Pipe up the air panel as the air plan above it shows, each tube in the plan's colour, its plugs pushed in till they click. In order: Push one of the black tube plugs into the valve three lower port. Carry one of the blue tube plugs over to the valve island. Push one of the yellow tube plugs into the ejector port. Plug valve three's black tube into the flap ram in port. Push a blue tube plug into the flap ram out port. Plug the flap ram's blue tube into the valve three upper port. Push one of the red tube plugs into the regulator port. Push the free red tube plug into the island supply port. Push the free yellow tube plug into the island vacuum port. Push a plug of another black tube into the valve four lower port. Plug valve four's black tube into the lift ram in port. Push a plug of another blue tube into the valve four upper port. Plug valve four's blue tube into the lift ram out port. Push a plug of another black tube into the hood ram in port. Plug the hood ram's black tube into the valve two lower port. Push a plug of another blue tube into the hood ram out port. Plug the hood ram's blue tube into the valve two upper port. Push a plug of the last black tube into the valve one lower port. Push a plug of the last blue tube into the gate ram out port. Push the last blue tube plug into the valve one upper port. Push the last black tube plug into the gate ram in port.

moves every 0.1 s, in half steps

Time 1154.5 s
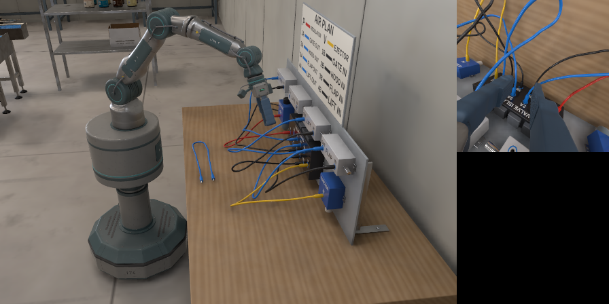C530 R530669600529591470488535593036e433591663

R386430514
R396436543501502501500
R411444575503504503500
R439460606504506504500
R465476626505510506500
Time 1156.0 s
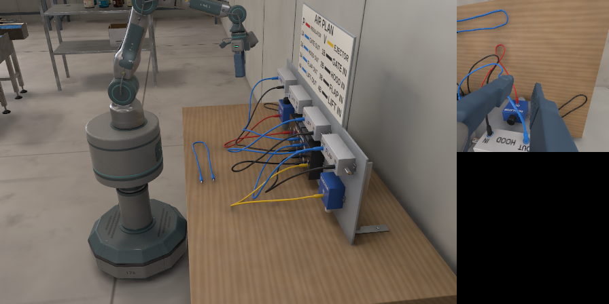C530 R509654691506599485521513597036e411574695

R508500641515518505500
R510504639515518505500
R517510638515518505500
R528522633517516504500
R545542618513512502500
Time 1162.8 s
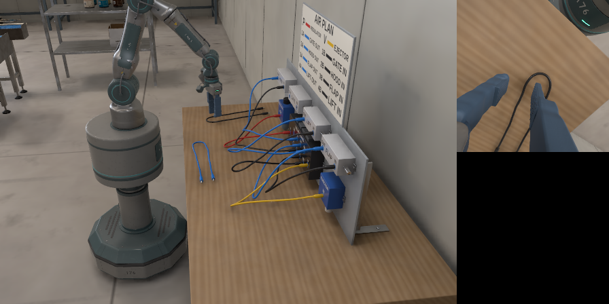C530 R476700697500600502455499589044e405572695

R510376508507500505500
R526378517508500506500
R544386528511500506500
R569408543512500508500
R589432554512500508500
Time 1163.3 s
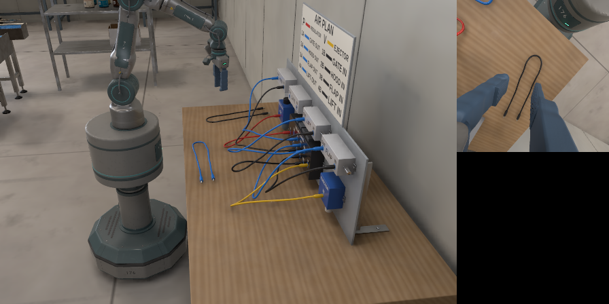C530 R485670703496599510456489589044e400571695

R604462562512500508500
R610482565514502506500
R611500567512502505500
R610512565512500505500
R604536562514500504500
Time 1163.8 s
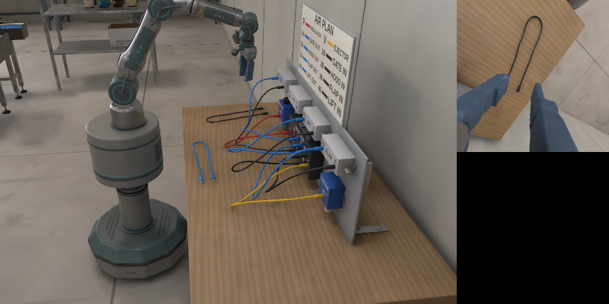C530 R514665720489597521457477587044e429582699

R596562556514502504500
R574588544512502505500
R551604530511500503500
R527604518508500500500
R512596508
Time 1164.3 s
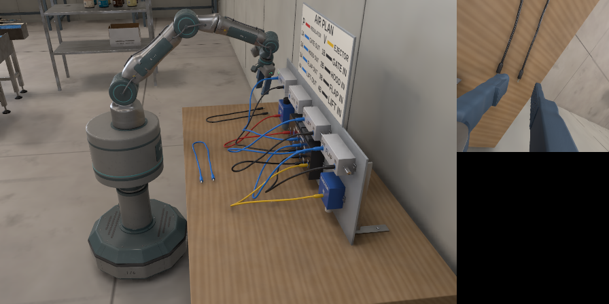C530 R532688731485594530459466585044e450600701

R504580502
R500564500501502499500
R499544499
R499528499
R499512499
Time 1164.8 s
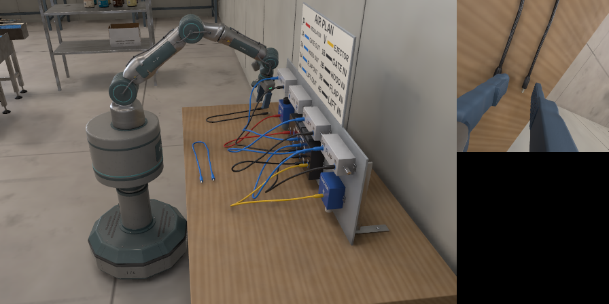C530 R533704731485594531459465585044e455605702

R499504499
hold
hold
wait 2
R499498501
hold
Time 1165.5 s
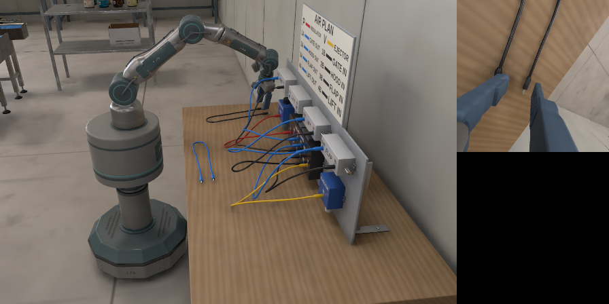C530 R533705731486594531459466585044e455606702

R497498503
hold
hold
R499496499
R497498500501500501467
R487506501504506502500
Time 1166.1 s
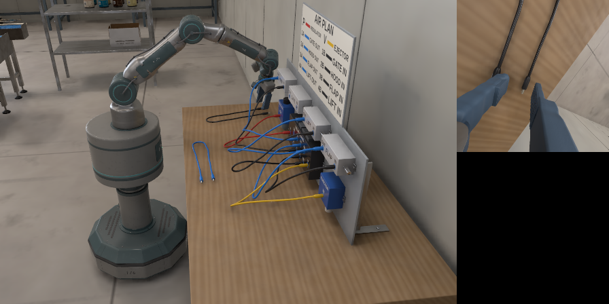C530 R532705732485594532460465585044e455606702

R480516502506512503500
R480518502506510503500
R487520501504508502500
R493518501
R497516500
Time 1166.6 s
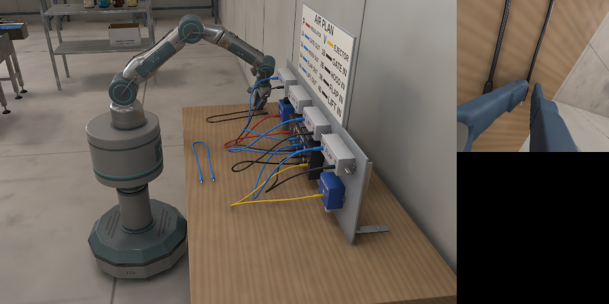C530 R529710732486592536467461586011e455605701

R497514500
R497514500
hold
hold
R499498499
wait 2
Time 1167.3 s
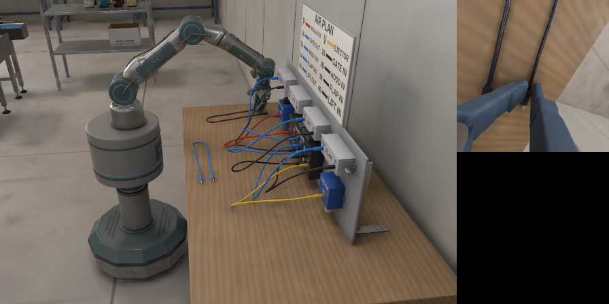C530 R529713732486592536467461586011e456606701

hold
R497500500
R496506501
R496510501503500500500
R496510501
R497512503
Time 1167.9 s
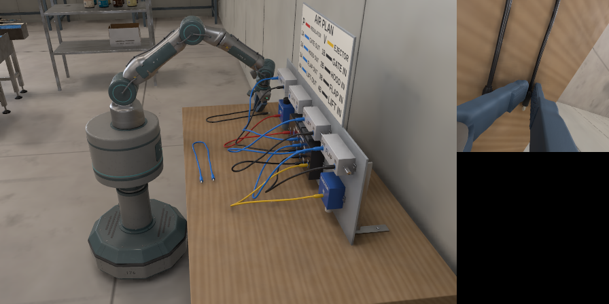C530 R529714732486592537467461586011e456607701

hold
R497510503500500500495
hold
hold
hold
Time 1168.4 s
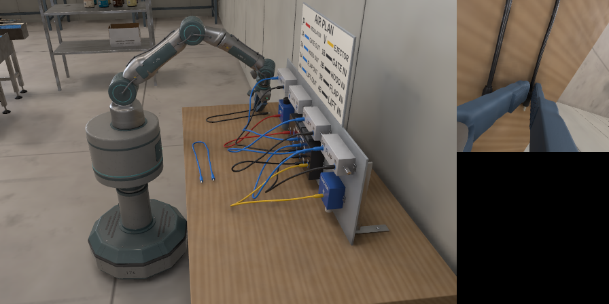C530 R529714732486592537467461586008e456607701

R497508503
hold
R497502503
R497490503
R497478503
R497464500
R496464498
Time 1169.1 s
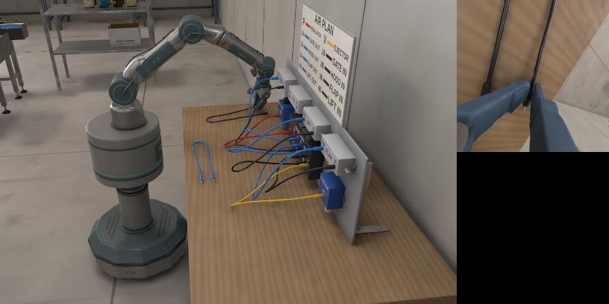C530 R529710732486592537467461586008e454605701

R499474499
R499486499
hold
R497496500
hold
hold
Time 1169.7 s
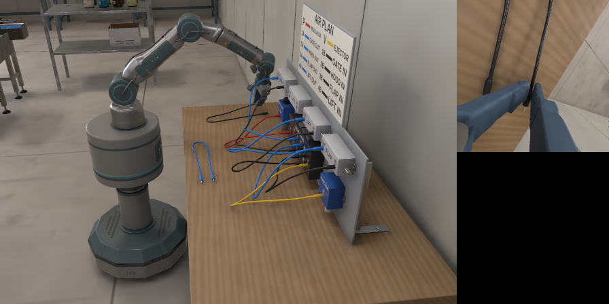C530 R529707732486592537467461586008e453604700

R489496515497490500500
R481496530494478500500
R475498541492460500500
R468500542487444501500
R462504545483436499500
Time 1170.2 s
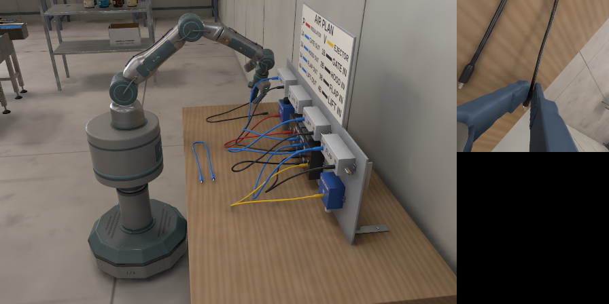C530 R524707740477594526444466575008e454605708

R458504546483436499500
R454506544479436500500
R451510541476438500500
R447512543473440500500
R445514541473444500500
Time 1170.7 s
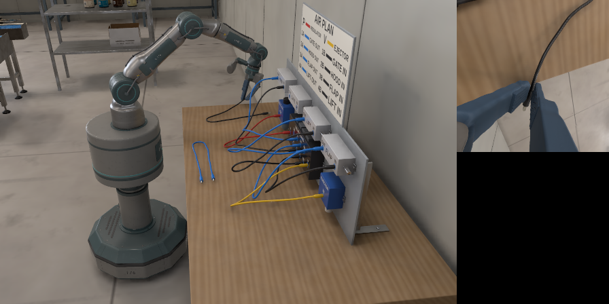C530 R512710752473596490409478536008e450606725

R453524534474456501500
R461532522477468504500
R474532510484482503500
R486524502493492501512
R493510498
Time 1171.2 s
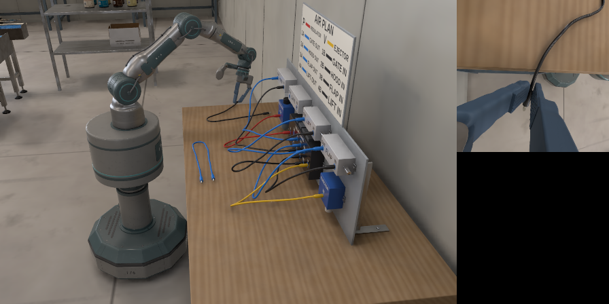C530 R503718758477591467403481514008e447610736

R497500497500500500500
hold
hold
hold
hold
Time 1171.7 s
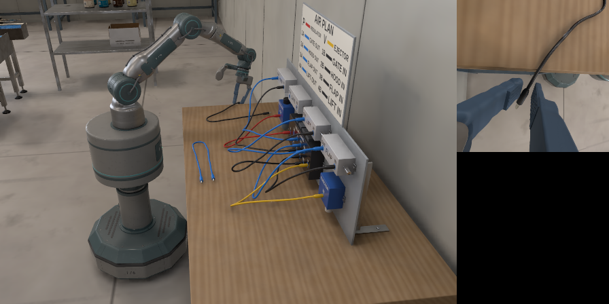C530 R503718757477591467403481514020e447610737

hold
hold
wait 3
R497500497510502499500
R497504497519502497500
R496504496523504496500
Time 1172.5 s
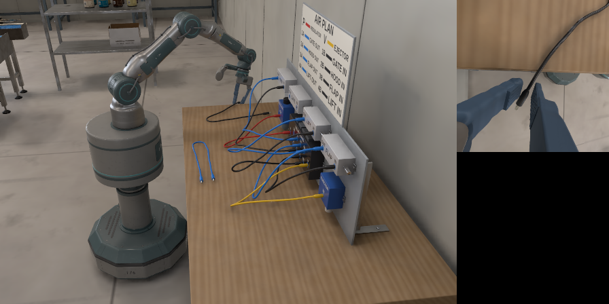C530 R503719757478594473403481514020e447608734

R494506497524504497500
R496502496520504498500
R497500497511502498500
hold
hold
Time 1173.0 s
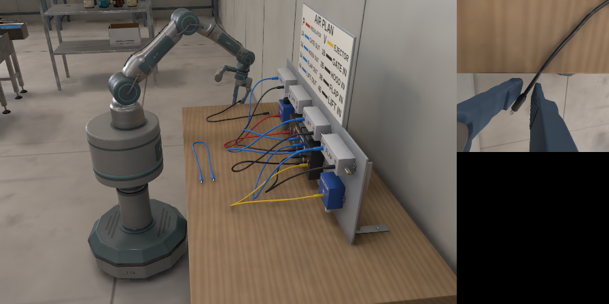C530 R502720757479597487403481513020e445604729

hold
R497498497501500501480
hold
hold
hold
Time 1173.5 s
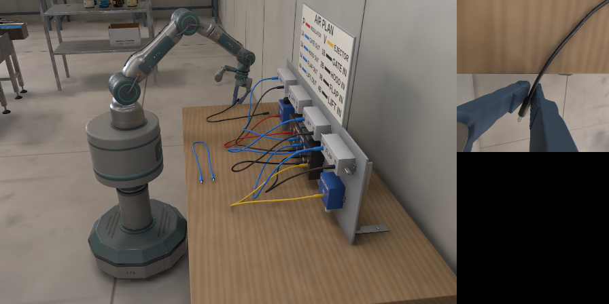C530 R502720757478597487403480513006e446604729

hold
hold
R499494499
R499488499
R499478499
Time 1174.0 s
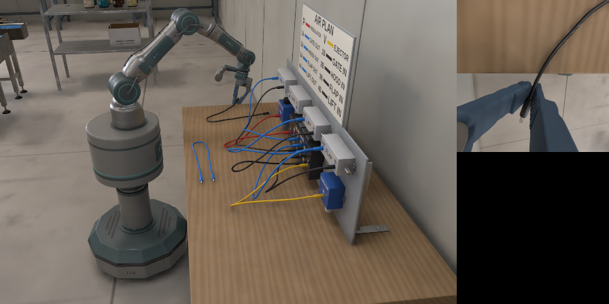C530 R502719757478597487403480513005e445604729

R499466496
R499462493
R499464493
R499474496
hold
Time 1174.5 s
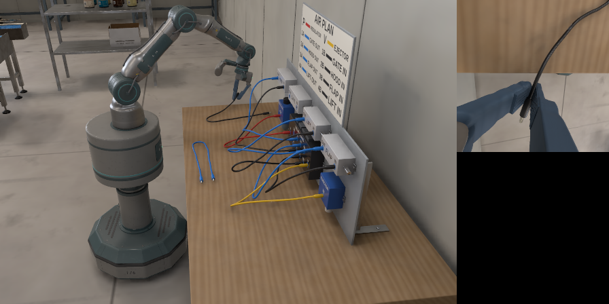C530 R502711756478597487403480513005e443600727

hold
hold
R485502498497496497500
R472510499496492496500
R465516500493488493500
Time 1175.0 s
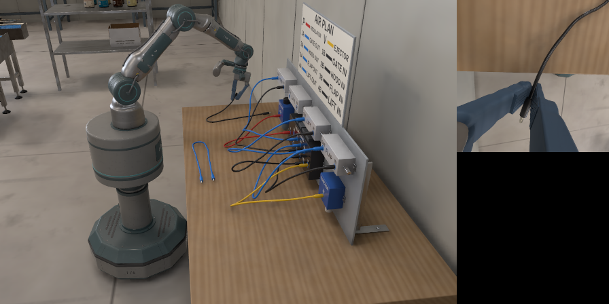C530 R500712756480597485402482511005e441599728

R463522498492484491500
R469528498491484490500
R479530500492486491500
R489528499496490496500
R496520498499496499528
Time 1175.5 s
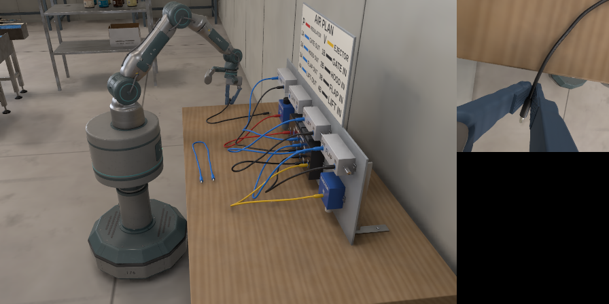C530 R493720756490597476401490499005e437597732

R497510497
hold
hold
hold
hold
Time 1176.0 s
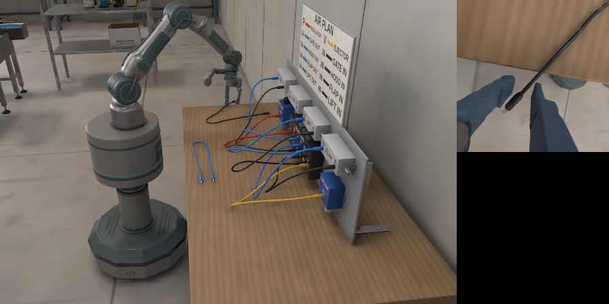C530 R493722756490597476401490499034e438598732

hold
hold
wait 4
R500494500506510497500
R504492502512520495495
R507490502516526491500
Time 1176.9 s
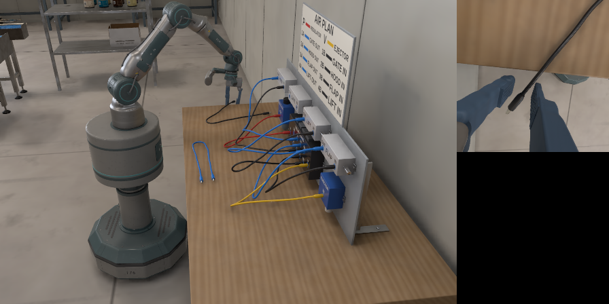C530 R494721756491598482401492508034e437597731

R506492503518528490487
R506490503518530490500
R508490503519530488500
R507492502516526488500
R506492500512520489500
